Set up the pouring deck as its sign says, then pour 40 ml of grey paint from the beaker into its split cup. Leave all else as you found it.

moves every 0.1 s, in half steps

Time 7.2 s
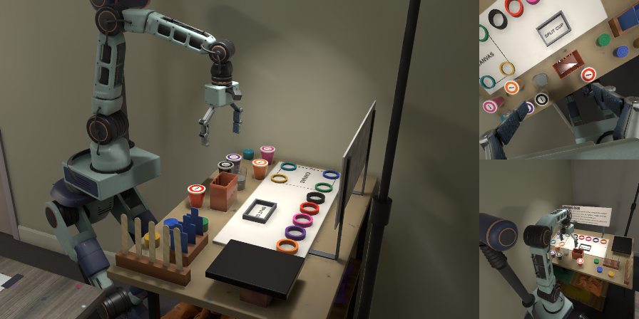C524 R490645608501600501435501424138e407557632

hold
E492493
E476478
E461464
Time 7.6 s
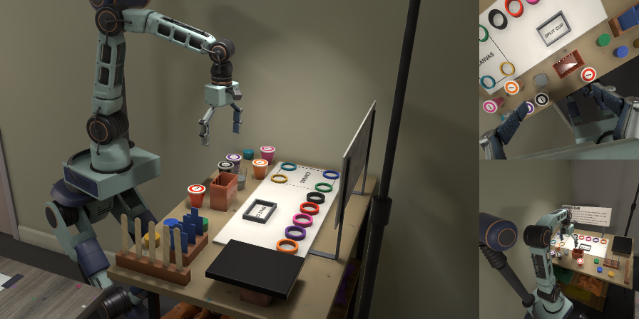C524 R490645608501600501435501424138e407557632

E462465
hold
hold
hold
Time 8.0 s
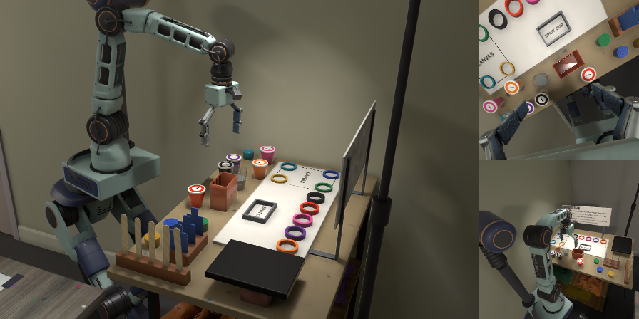C524 R490645608501600501435501424138e407557632

hold
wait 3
R500496500
R500486500e500486500
R500470500e500468500
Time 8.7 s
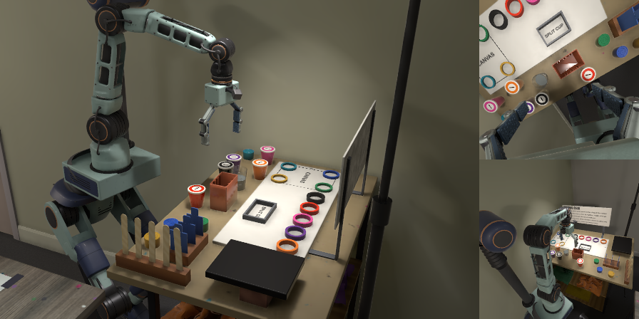C524 R490643608501600501435501424138e407556632

R500458500e500458500
R500448500e498456501
R500448500e498458501
R500454500e500458500
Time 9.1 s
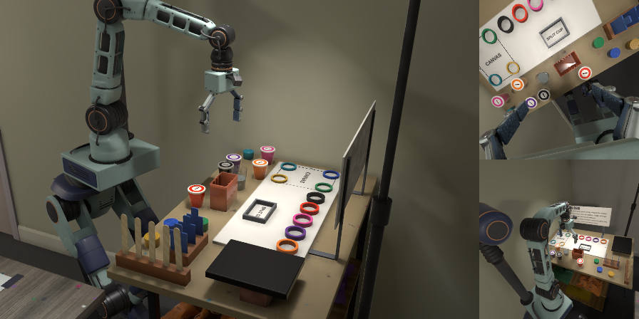C524 R490633608501600501436501424138e407547632

R500458500e500458500
R500460500e500458500
R500460500e500458500
R500460500e500458500
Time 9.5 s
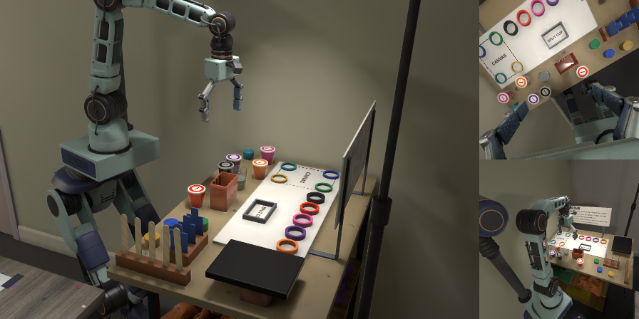C524 R490624608501600501435501424138e407538632

R500460500e502458499
R500468500e502458499
R500484500e502470499
R500496500
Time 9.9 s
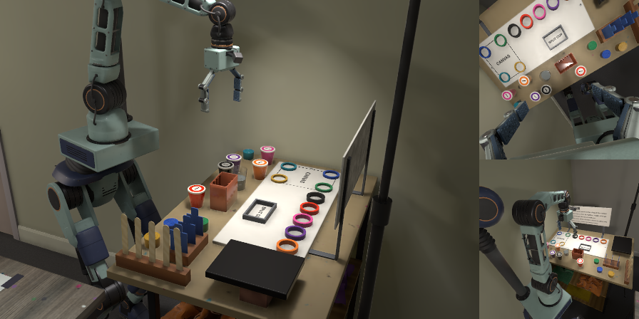C524 R490617608501600501435501424138e407530632

hold
hold
hold
hold
B504501500
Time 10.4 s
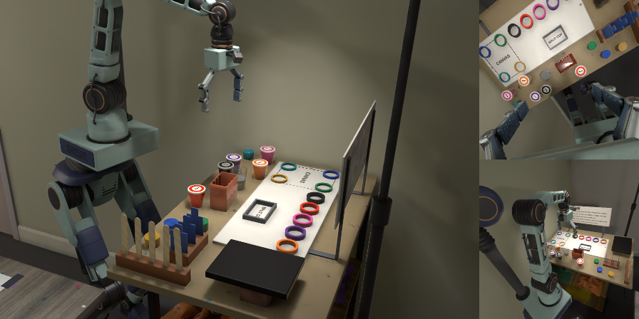C524 R490617608501600501435501424138e407530632

B514504500
B521506500
B519506500
B510503500
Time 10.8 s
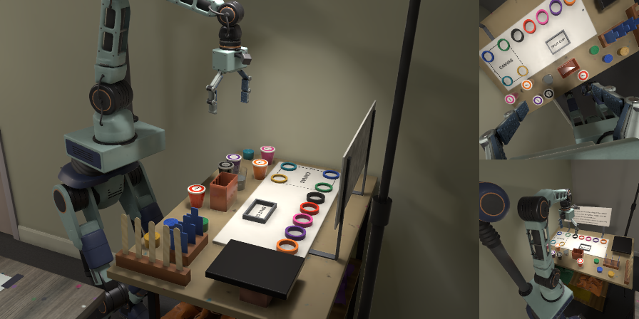C524 R497618605500600501435501424138e414530629

hold
hold
hold
hold
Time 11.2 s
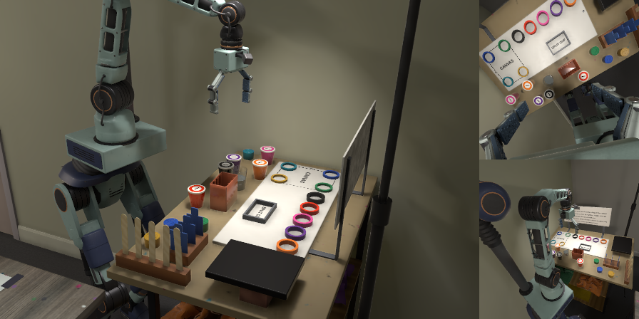C524 R497617605501600501435501424138e414530628

hold
R494500492500500500460
R484502482500500500460
R469516463499498498460
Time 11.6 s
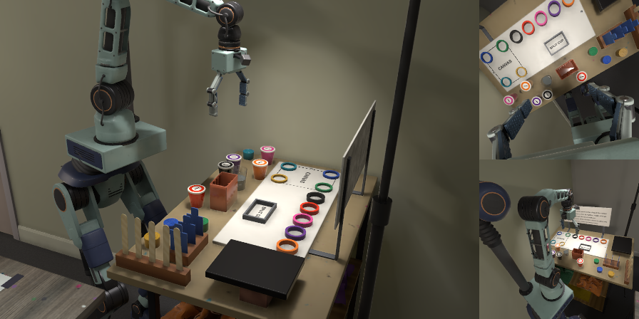C524 R495618602501600500436501424120e413530629

R458534447497498497460
R447550437496498495460
R445558432494496492467
R446560433492494491500
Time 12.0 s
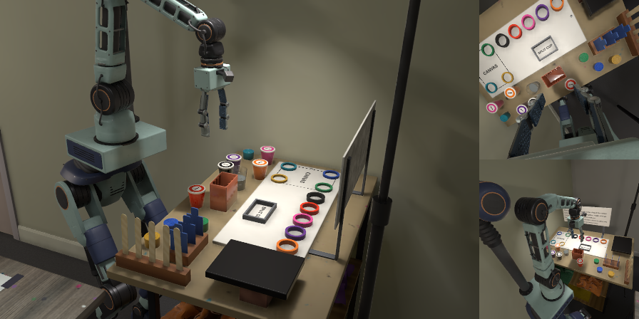C524 R485627590505600498437501422070e408529629

R446562436492494494500
R447564435492496494500
R447566435494496492500
R446568436494496492500
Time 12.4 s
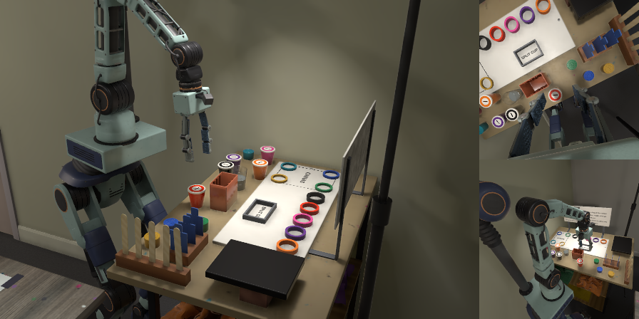C524 R472643574511599493440501420066e407529628

R447568437494496492500
R451568439494496492500
R451570439492494494500
R455568444492494494500
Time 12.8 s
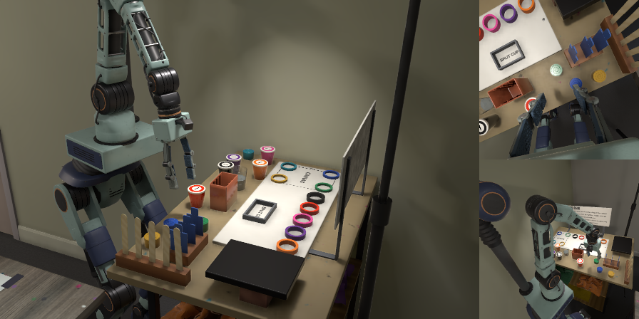C524 R462658561517598489444500417066e411530622

R457566450494496492500
R465558459
R477546473
R488534486
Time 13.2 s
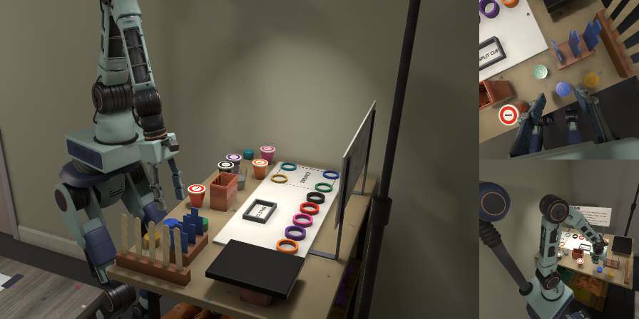C524 R455670553520597487445500417066e416533611

R496522495
R500510500
hold
hold
R500500500
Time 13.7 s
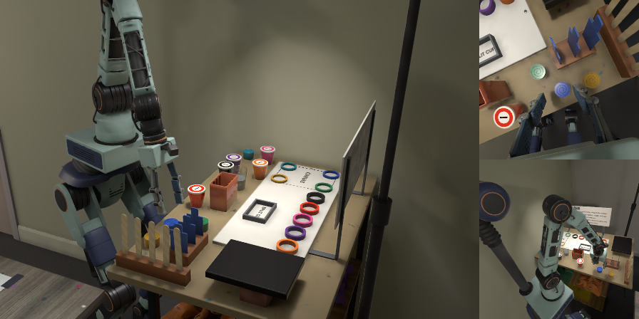C524 R455672553520597487445500417066e417534609

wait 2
R500508497
R499518493
R498532491
R498540494
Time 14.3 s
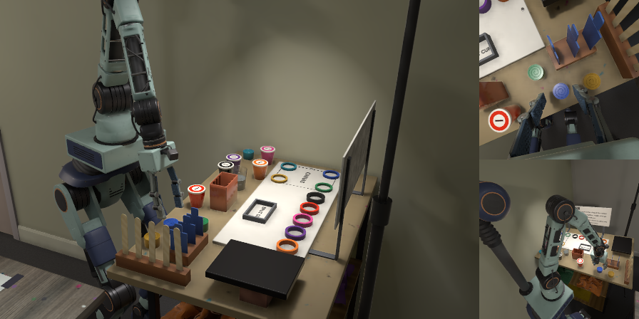C524 R455676552520597487445500417066e419535605

R499542496
R500536497
R500526500
R500516500
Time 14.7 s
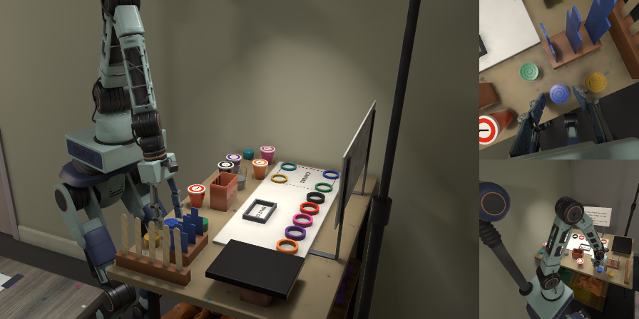C524 R455684551520597487445500417066e420539597

R501508502
hold
hold
hold
hold
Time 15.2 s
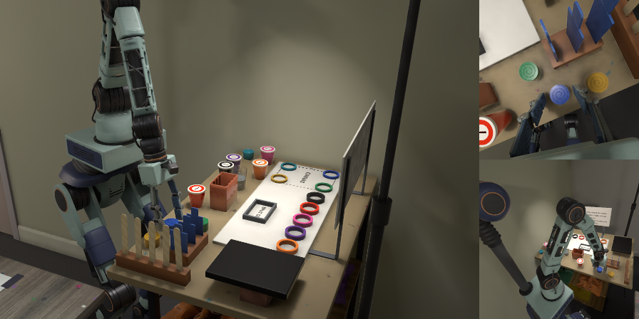C524 R455685551520597486444500417066e420539596

R500500500500500500471
hold
hold
hold
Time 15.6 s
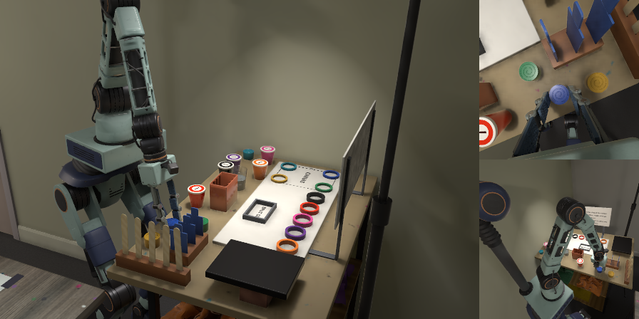C524 R455685551520597486444500417043e420539596

hold
hold
R500492500
R500478500
R505456503
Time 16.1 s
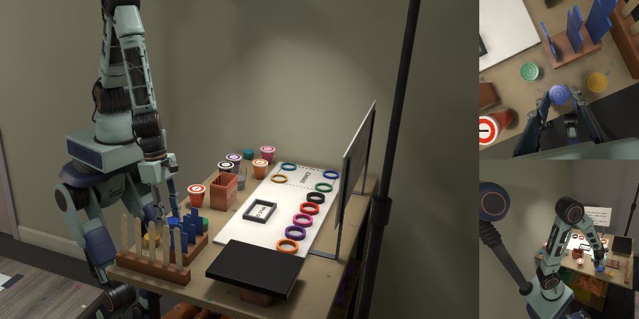C524 R455683551520597487444500417043e420538598

R516432510
R532422523500498500500
R554422536
R570436546500498500500
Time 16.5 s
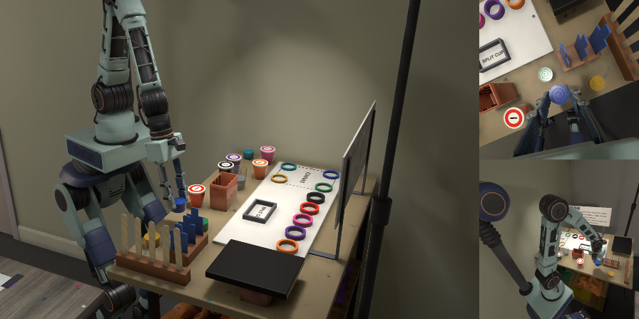C524 R460669555520597486445500416043e417533613

R582450554500496500500
R589464558
R592472559500498500500
R594480562500496500500
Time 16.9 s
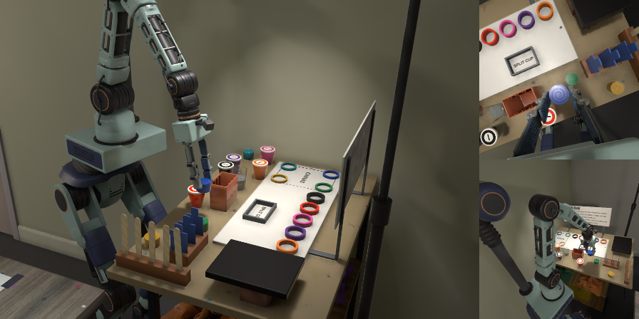C524 R480658568520597487447499415043e418531621

R596488563502496499500
R593494560502496499500
R593496563502496499500
R594500565500496497500
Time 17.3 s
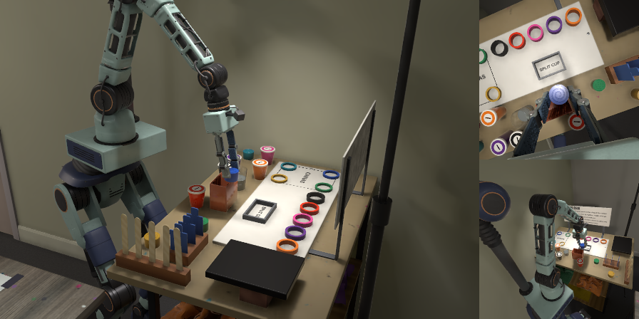C524 R500656582520597488450500413043e426533623

R593502563500496497500
R594506562500496500500
R594508562500496500500
R593510563500496497500
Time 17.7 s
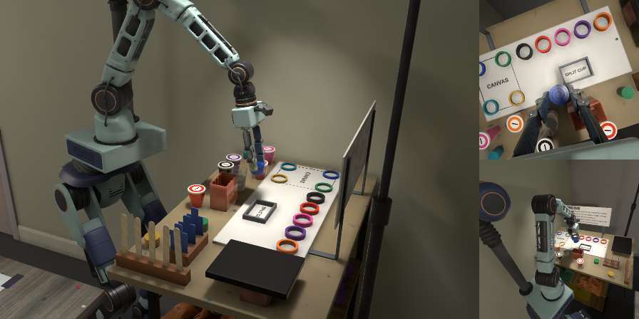C524 R521658595520597488452499412043e439538625

R591510561500496497500
R593512560500496497500
R594516562502496499500
R593518563500496497500e564546529
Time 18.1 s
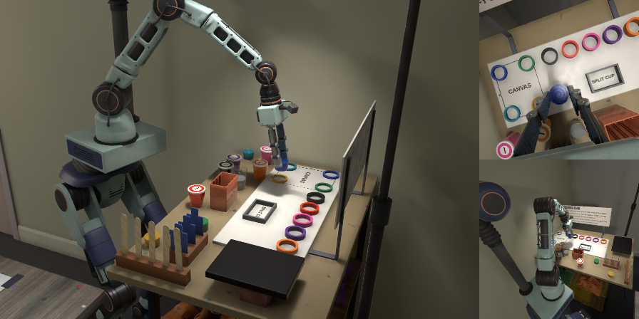C524 R541660609521597489455500411043e453546629

R591518561499496498500
R591520561499494498500
R592522559500492497500
R590524560
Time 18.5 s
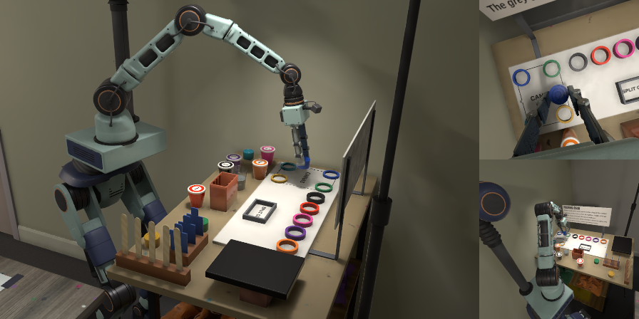C524 R561665622521597490459499409043e467559635

R590526560
R590528560
R583530555
R571528547500498497500
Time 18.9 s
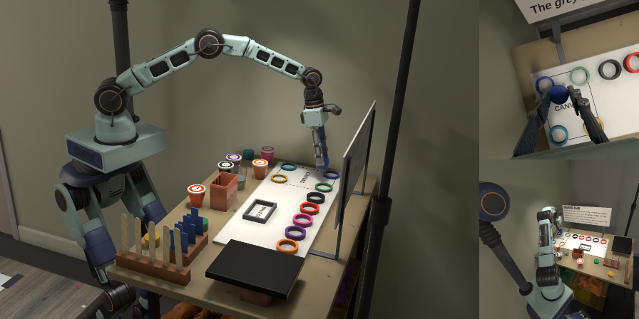C524 R579671635521597490459499409043e480578640

R558528537
R538524523
R519524510
R506514500
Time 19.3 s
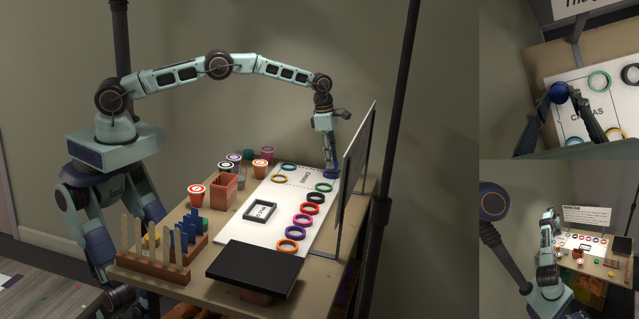C524 R588677641522597490460500408043e486594642

R502506499
R500500500
hold
hold
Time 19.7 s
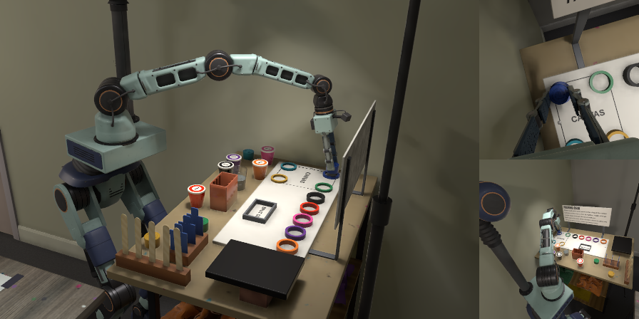C524 R588677641522597490460500408043e486594642

hold
hold
R499504498
R496508498
R496512498
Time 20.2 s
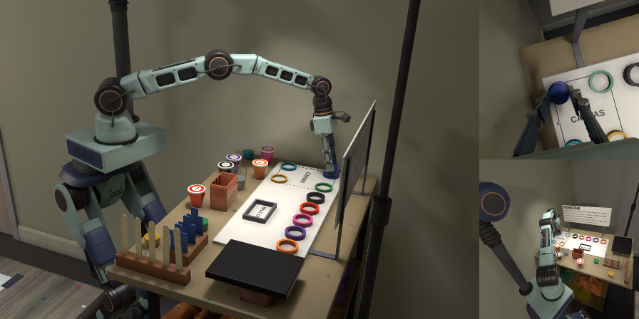C524 R588679640522597490460500408043e486593642

R499510498
R500512500
R500510500
R500510500
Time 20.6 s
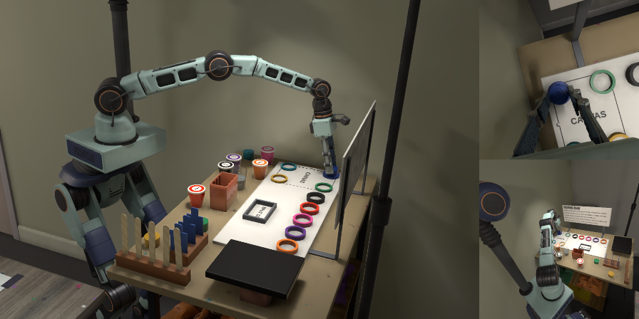C524 R587681640522597490460500408043e486594642

R500510500
hold
hold
R500504500500500500523
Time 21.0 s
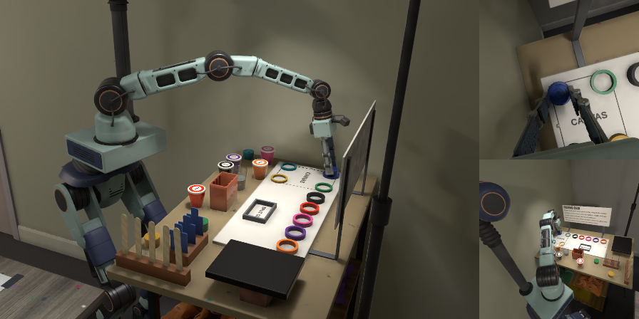C524 R588682640523597490460500408043e486594642

hold
hold
hold
R500496500
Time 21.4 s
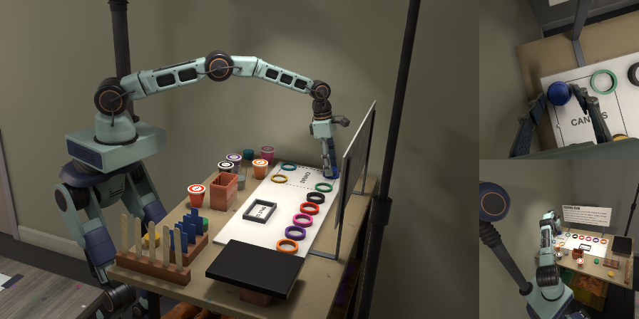C524 R587682640523597490460500408066e486594642

R500486500
R498472501
R491458505
R479450512500496500500
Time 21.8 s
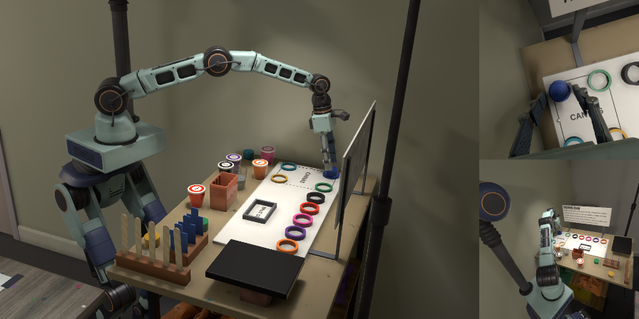C524 R586675641523597490460500408066e485590642

R455452528499488498500
R428460542499478498500
R414468550499472498500
R409476551500468497500
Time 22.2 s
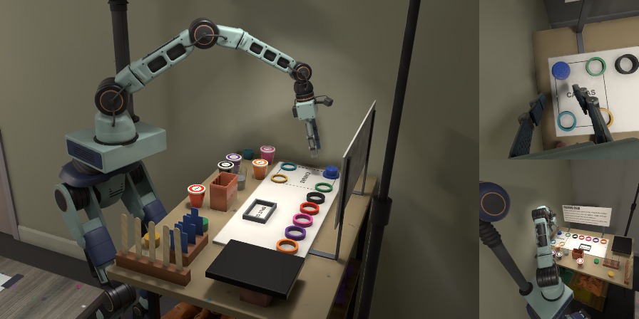C524 R571667650527596494477500403066e474569645

R407486555500466497500
R406490553499466498500
R405494555499464498500
R406496553500464497500
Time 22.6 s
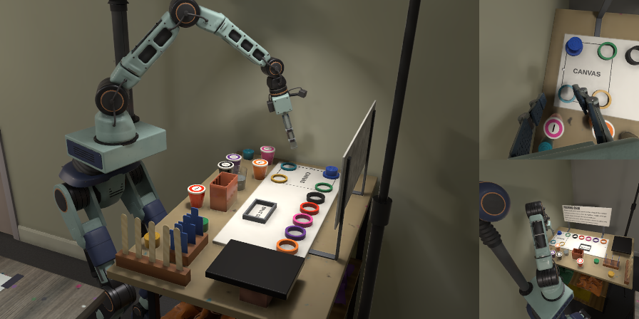C524 R551665662531595501503500400066e459552645

R409500554500466497500
R409504554502466499500
R408508555502466499500
R406512553502466499500
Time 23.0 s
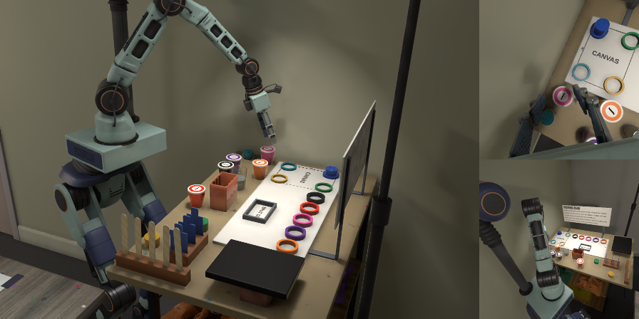C524 R531666673533594509528500404066e448543644

R412518551503468497500
R421524546503470497500
R440530535502482499500
R460534524
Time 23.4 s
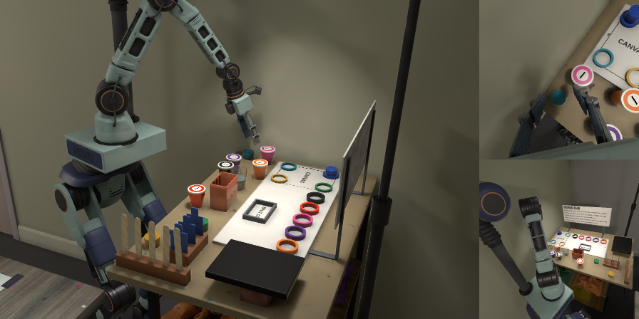C524 R516671682533593516544500410066e442540644

R478532514
R493522504
R499512498
hold
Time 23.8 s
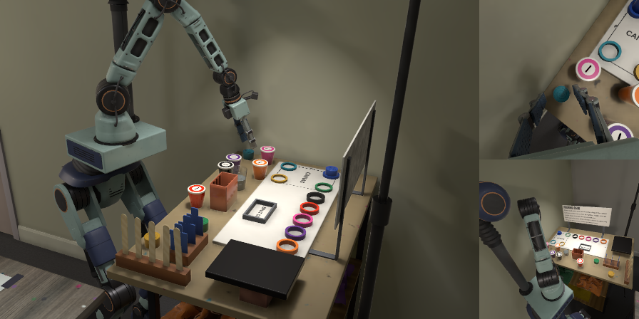C524 R514675683532593516544500410066e443541647

hold
hold
hold
R502510499
R500522497
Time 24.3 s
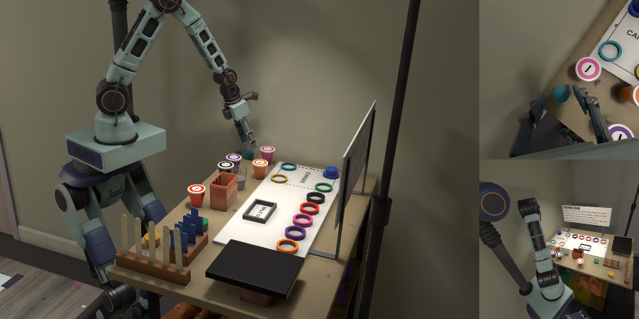C524 R514677683532593516544500410066e444541647

R499536496
R497540497
R500534500
R500522500
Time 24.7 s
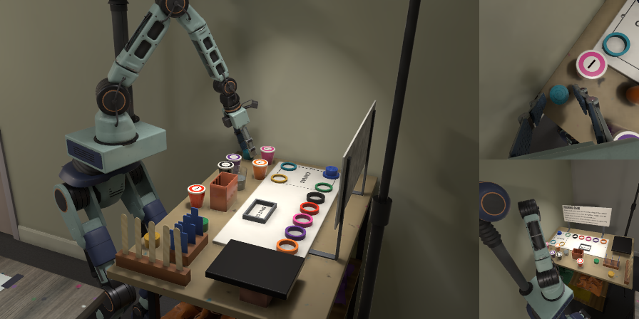C524 R514684682532593516544500410066e449545649

hold
hold
R500500500
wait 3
R500500500500498500468
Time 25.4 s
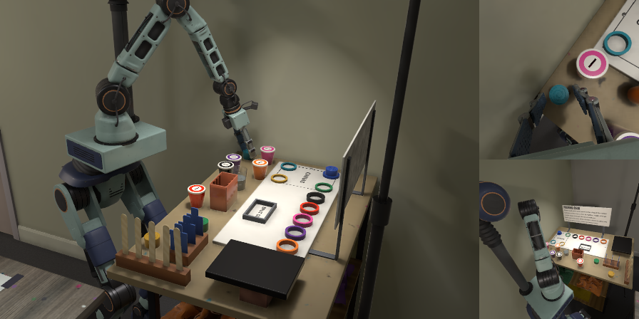C524 R514685682532593516544500410066e450545650

hold
hold
hold
hold
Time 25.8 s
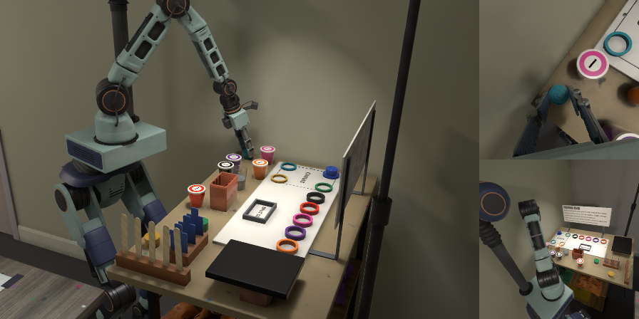C524 R514685682532593516545500411043e450545649

hold
R500492500
R500480500
R502456499500502500500
